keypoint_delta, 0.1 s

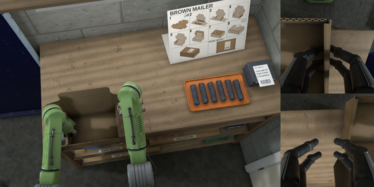R -49 1258 420, -2 100 8, -99 -1 -16, 35, tips 18 -27 146, 18 23 146, -18 23 146, -18 -23 146. L -352 1343 338, -1 100 0, -99 -1 -14, 3, tips 18 9 146, 18 -10 145, -18 -9 146, -18 9 146. Base. Camera 2204, -1 93 37, 100 1 0

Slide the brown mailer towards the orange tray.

R505499501505499501496500500t500502501i500503501m500503501r500497501 L499500499505501501497500500t500475485i500535477m500538474r500463475 B500500500
